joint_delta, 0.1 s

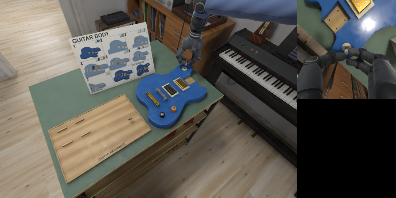R joints 113 44 -125 79 -75 19 67, 875 -479 88, 0 0 -100, 58 82 0, 3, tips 0 -14 158, 15 13 161, -15 9 159. Torso joints 637. Base. Camera 328 86 699, 51 -30 -81, -44 -90 5

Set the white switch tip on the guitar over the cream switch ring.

R497504501507506491504497t500502499i500497498m500500500 B500500500
